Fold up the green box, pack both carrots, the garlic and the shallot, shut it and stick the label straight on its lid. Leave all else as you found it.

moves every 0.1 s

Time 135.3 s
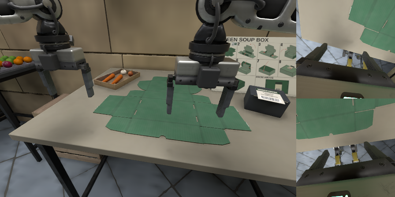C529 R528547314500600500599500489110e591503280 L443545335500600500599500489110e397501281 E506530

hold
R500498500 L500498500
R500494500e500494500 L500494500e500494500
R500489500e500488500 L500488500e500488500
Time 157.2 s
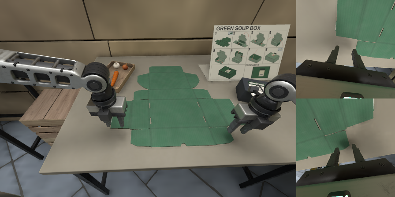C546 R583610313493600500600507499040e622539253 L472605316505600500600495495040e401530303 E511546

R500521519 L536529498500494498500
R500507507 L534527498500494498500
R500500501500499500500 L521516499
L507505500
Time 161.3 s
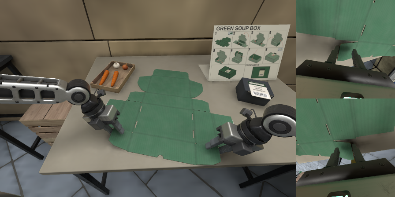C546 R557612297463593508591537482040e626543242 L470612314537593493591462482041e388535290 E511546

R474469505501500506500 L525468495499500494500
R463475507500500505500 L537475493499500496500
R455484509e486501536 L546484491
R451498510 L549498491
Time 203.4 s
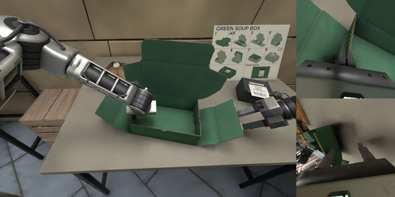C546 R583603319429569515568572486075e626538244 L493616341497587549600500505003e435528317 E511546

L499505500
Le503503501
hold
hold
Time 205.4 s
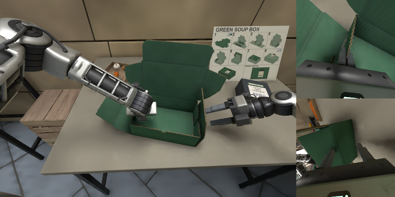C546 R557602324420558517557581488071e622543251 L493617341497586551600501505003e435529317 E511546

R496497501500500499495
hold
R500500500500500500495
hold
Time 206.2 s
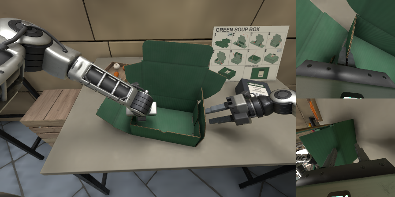C546 R557602324421559517557581488056e622542251 L493617341497586551600501505003e435529317 E511546

R489487501499501496495
R482488502499501494500
R478496504498500491495
R482504504498500489500
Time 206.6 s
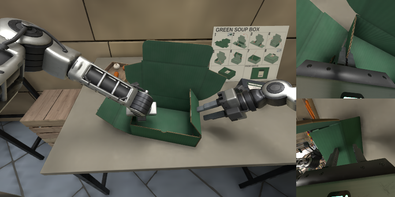C546 R549598325428568516566574486045e621538255 L493617341497586551600501505003e435529317 E511546

R489508503499500489500
R493510501500500490500
R494511500500500490500
R496509500500500492500
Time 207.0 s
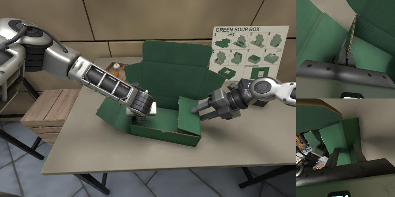C546 R547602325439577516576563485046e619534260 L493617341497586550600501505003e435529317 E511546

hold
hold
R499508501500500492500
R499513502501501484500
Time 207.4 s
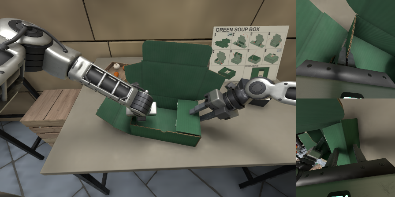C546 R546604326446583517582556486046e617532263 L493617341497586550600501505003e435529317 E511546

R500515504502501480500
R502514504503502480500
R503513504504502481500
R503512504505503482500e484492517
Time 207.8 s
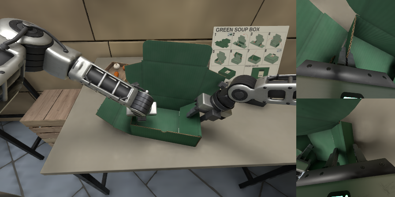C546 R547609327472593523594532486046e611524271 L493617341496586551600501505003e436529317 E511546

R504511503505504482500e483496517
R505510502505504481500e482496517
R505508501505505481500e478496519
R505507500505506482500e478499518
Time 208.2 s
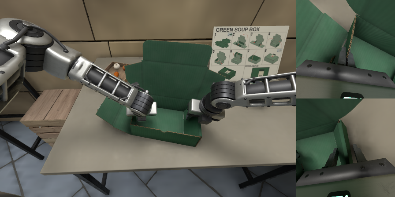C546 R549612328499595531598507481046e603522279 L493617341496586551600501505002e436529317 E511546

R506504499506506482500e482506515
R506502497505506482500e484510513
R506501496505507483500e480506514
R506501496504507484500
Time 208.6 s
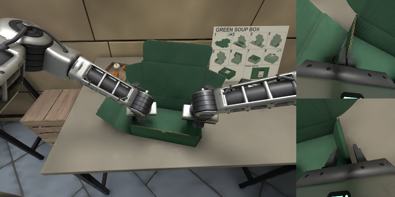C546 R550612327526589538595485472046e595524285 L493617341497586551600501505002e436529317 E511546

R504501497502504489500
hold
R504503499499501499500
R504503499499501500493
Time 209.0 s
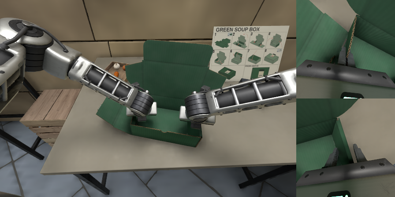C546 R551612326532586539593480469043e590524287 L493617341497586551600501505003e436529317 E511546

hold
R504502500499501499493
hold
R504502500499501498493
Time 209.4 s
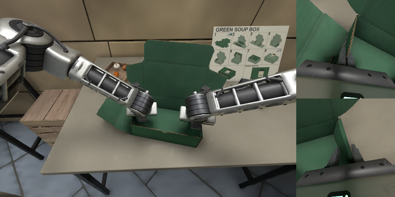C546 R550612326531586540593481469036e591524287 L494617341497586551600501504003e436529317 E511546

hold
hold
R504503500498501498493
R504503500498501498490
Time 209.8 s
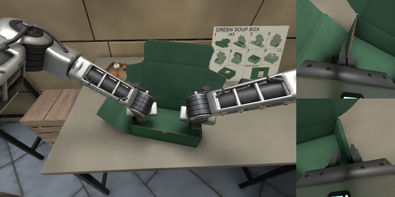C546 R551612327531586540593481469031e591524287 L493617341497586551600501505003e436529317 E511546

R504502499498501498490 L498506501502499499500
R503501499498501498490
R503500498498501498490
R502499498498501498490
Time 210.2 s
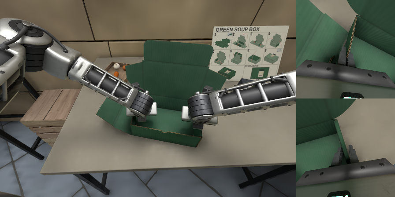C546 R552612326531586540593481470020e592524286 L493617341497586551600501504002e435529317 E511546

R500499499498501498490
R500500500498502498490
R501501500498502498490
hold
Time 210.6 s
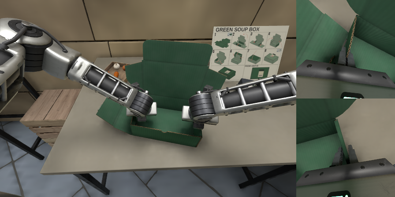C546 R552611326529587540594482471019e593524286 L493617341498586551600500504002e435529317 E511546

R501502500
hold
R501502500498503497507
R501507500
R502513501
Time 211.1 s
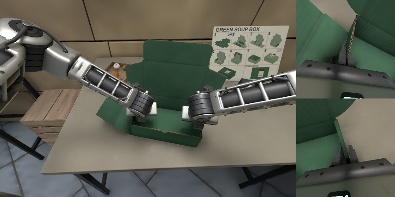C546 R552612326531587539593480470021e592524286 L493617341497586551600501505002e436529317 E511546

R501517501499502498507
R502523502
R501526502499501499507
R502527502e497525502 Le499505501
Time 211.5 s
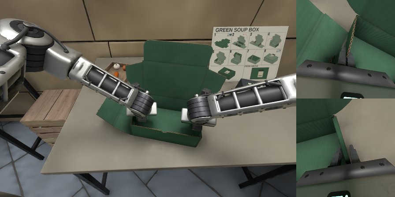C546 R552616327531587539593480470026e592527287 L493617341497586551600501505003e436529318 E511546

R501521501499502498507e499521501
R501518501500502498514
hold
R501515502
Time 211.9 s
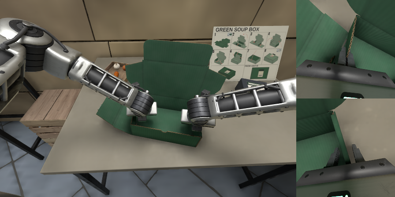C546 R552617327530588537594480471040e593530287 L493617341497586551600501505002e436529318 E511546

hold
hold
R500511501 L499502501501499499519
R500508500 L500496498
R500507500 L501479488
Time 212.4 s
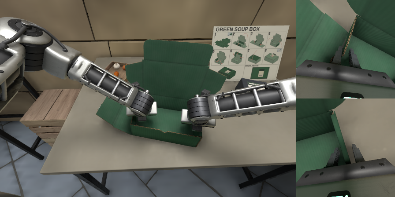C546 R552617326531588536593480471040e593530286 L493616340497586551600501505021e435528317 E511546

L501462478e494475498
L501455474e495470497
L499456476500500500500e493473495
L486463488496503497500e470476488
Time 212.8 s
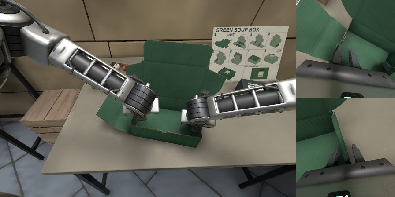C546 R552617326531587537593479470040e593530287 L494598330498585552600500505021e433518316 E511546

L471471502492505494529
L461480514489507492500
L457488520489508492500
L456491522489508492500
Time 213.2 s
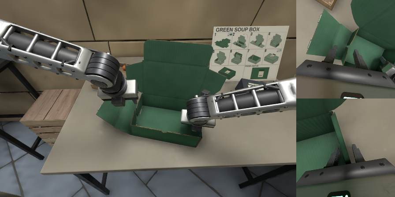C546 R552617326531587537593479470040e593530286 L478588334511591540599489496050e405514303 E511546

L455493522489507492500
L454495521489507492500e464510466
L453498519489508492500
L454506517489509492500
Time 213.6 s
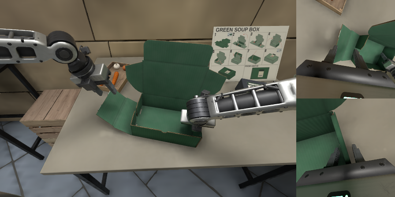C546 R552617326531587537593479470040e593530287 L458586342527594522596475489050e387519288 E511546

L456517514488508492500
L464529511489508492500
L473539508489508492500
L488547504489508492500
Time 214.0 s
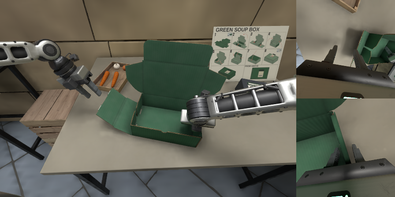C546 R552617326531587537593479470040e593530287 L442597347540592502590461484050e385526287 E511546

L504547501490508492504e519517525
L520529497493505488500e515514518
L531505495495502485500
L533487494496500484500
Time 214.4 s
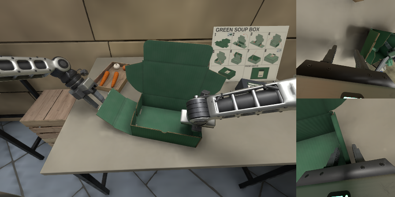C546 R552617326531587537593479470040e593530286 L449609346555582488581443482054e391532294 E511546

L534478493497500484500
L535476493497500484500
L538480492497500486500
L540485492498500490500
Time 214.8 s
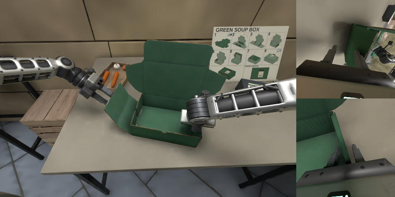C546 R552617326531587537593479470040e593530287 L464600343573567485565426485054e391535294 E511546

L541491491498500493500
L543498492499500496500
L541504492500500499496
L535505493501500505500
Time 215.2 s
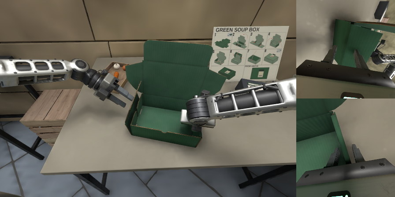C546 R552617326532587537593479470040e592530287 L482598339577562484560421486051e396537298 E511546

L526506495502500511495
L517511497505500515500
L511516498507500516500
L507513498505500510500
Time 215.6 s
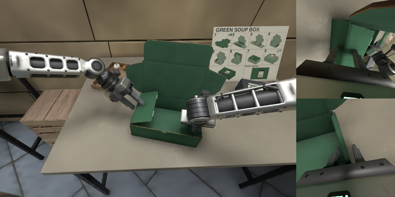C546 R552617326532587537593479470040e593530287 L491601337564576489574436482046e403531304 E511546

hold
L500503500500500501500
hold
hold
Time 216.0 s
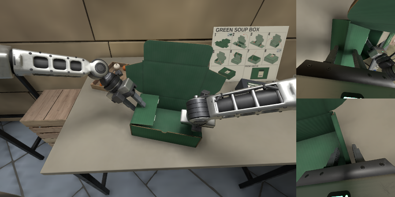C546 R552617326532587537593479470040e592530287 L491602337562578490576438481046e404530305 E511546

L500508502504500508500e510486506
L501513503508499515500e519478511
L501514505510498517500e521480511
L499514506510498516500e520488510
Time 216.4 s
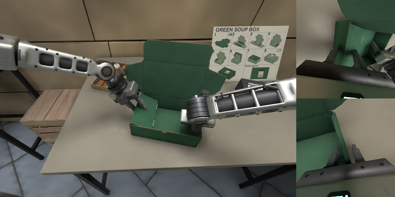C546 R552617326532587537593479470040e592530287 L492606337548588499585453477046e410523308 E511546

L498514506511498516500e519493509
L498513506512497515500e517499508
L497512505512496515500e514506507
L496510505512495515500e518506508
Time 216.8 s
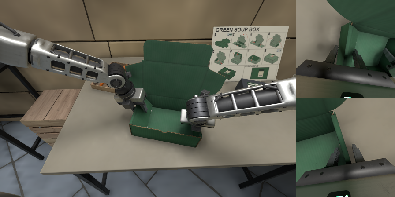C546 R552617326532587537593479470040e592530287 L491611339527595516594477474046e417523312 E511546

L496508504513495515500
L495507503513495515500
L494505501512494514500
L493503500511493514500e519509506
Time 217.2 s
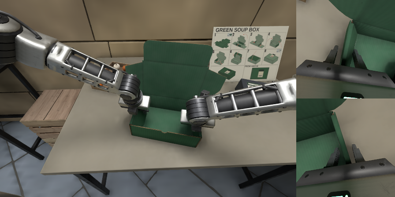C546 R552618326532587537593479470040e592530287 L490613340506593536598502480046e426523315 E511546

L492502500511493514500e521510506
L493501500511494513500e524506505
L494501500507496509500
hold
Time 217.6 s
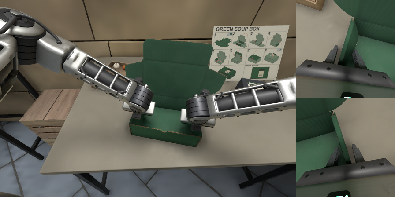C546 R552616326532587537593479470040e592530287 L488611340488586549597520489047e435524317 E511546

L495503501499499502460
L495503501499499502460
L494503502500499502460
hold
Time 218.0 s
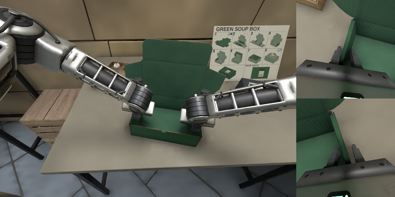C546 R552616326532587537593479469040e592530287 L488611340489586550598518489023e434524317 E511546

L498504501
L499503501
L499502501
L499500501
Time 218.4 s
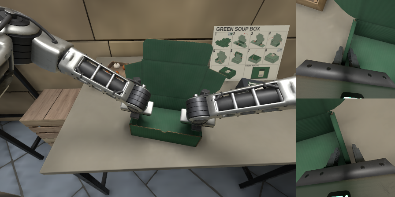C546 R552616326532587537593479469040e592530287 L487611339490586550598518488019e433524317 E511546

hold
L499501501499497504500
hold
hold
L498509502499497504507
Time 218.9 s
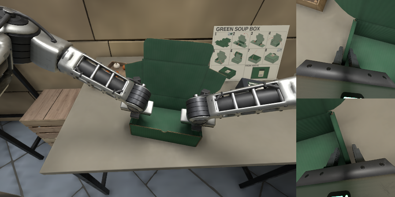C546 R552616326532587537593479469040e593530287 L487611339490586549598518488019e433524316 E511546

L498515502
L499518503499498504507
L499524503
L499525503500499502507
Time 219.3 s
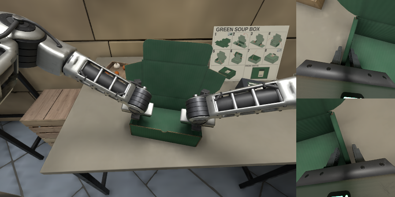C546 R552616327532587537593479469040e592530287 L487615340489587549597519489025e434526317 E511546

L499526502500498503500
L499521502500498502507e507517501
L499519502501498502515e506515501
Le507514501
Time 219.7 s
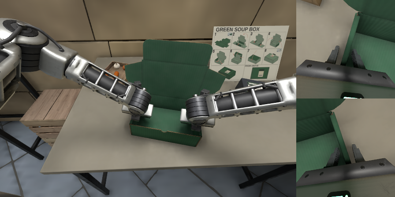C546 R552617327532587537593479469040e592530287 L487617340488587547597519489040e434529317 E511546

hold
L500517503502499502500
hold
hold
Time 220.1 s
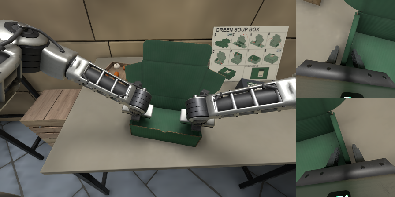C546 R552617327532587537593479469040e592530288 L487617340487588546597520488040e434530318 E511546

R499497499 L500501501
R497487498501499500500 L500487498503499500500
R496484501501497506500 L502484499500501496500
R496487502500495512500 L503487501496504490500e480488495
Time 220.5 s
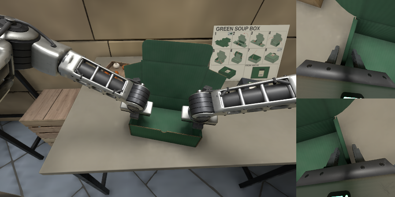C546 R551612326526589537595484472040e595527285 L487612339492589544598516486040e431527316 E511546

R497493504499493515500 L505492503493505487500e475492493
R497494506498493514500 L505494503493505488500
R498496503499495509500 L503495502496504492500
hold
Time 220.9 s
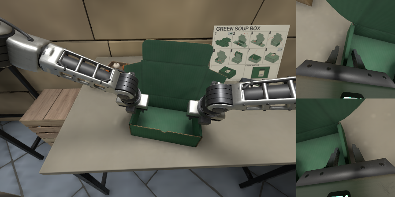C546 R550609327508593537598500480040e603526278 L489609340508592537598500479040e421525313 E511546

hold
R500501500500500500468 L500501500499500500467
R500501500
L500501500
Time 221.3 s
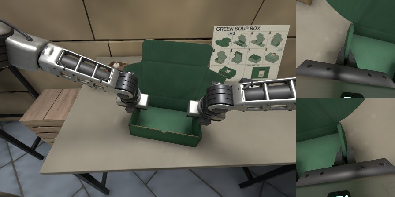C546 R550609327507593537598500480009e604526278 L488610340508593536598500479009e421525313 E511546

hold
hold
hold
R500501500500500500497
R500501500500500500504
R500502500
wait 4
R500493500 L500492500
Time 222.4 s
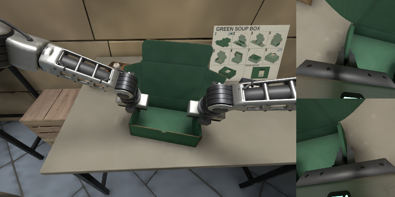C546 R550609327507593537598500480009e604526278 L488610340508593536598500480009e421525313 E511546

R500485500 L500484500
R501479501e501486497 L500479500
R500480500e501485497 L500479500
R500480500 L500479500
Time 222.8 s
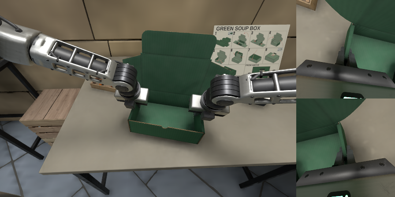C546 R550601327507593537598500480009e605521277 L488602340508593536598500480009e419520312 E511546

R500481500 L500481500
R500488500 L500488500
hold
hold
